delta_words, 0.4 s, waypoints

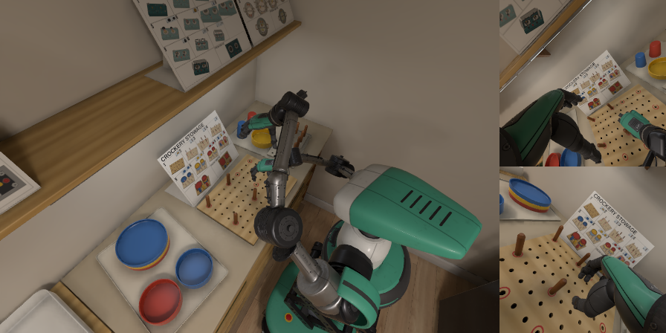R 82 873 675, -13 99 0, -95 -12 29, 37, tips 15 22 124, 23 74 125, 5 75 125, -10 40 66, -22 39 60. L 59 569 624, 0 100 0, 83 0 -55, 96, tips 15 12 123, 21 -106 124, 4 -106 125, -13 -107 122, -28 -104 102. Base. Camera 1895, 3 75 66, 100 -4 0

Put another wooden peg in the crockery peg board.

R right 81 up 2 away 121 cw 22 tipright 1 close 1t500499500i501499500m501498500r500500500l500500500 L right 1 away 1 tipaway 0 B500500500
